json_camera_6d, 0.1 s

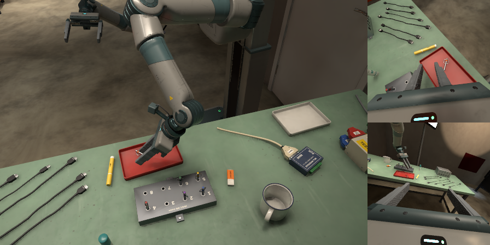R -458 -377 1172, 11 84 -53, -99 3 -16, 128. L -142 113 880, -60 53 59, 13 -67 73, 38. Camera 786, -5 -71 -71
{"right": {"position": [-0.458, -0.377, 1.172], "rotation": [0.114, -0.543, -0.832, -0.987, 0.032, -0.156], "gripper": 0.128}, "left": {"position": [-0.142, 0.113, 0.880], "rotation": [-0.786, -0.519, -0.337, 0.130, -0.671, 0.730], "gripper": 0.038}}

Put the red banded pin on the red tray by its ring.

{"right": {"position": [-0.458, -0.377, 1.172], "rotation": [0.115, -0.543, -0.832, -0.987, 0.031, -0.156], "gripper": 0.128}, "left": {"position": [-0.126, 0.138, 0.840], "rotation": [-0.731, -0.482, -0.482, -0.049, -0.669, 0.742], "gripper": 0.038}}
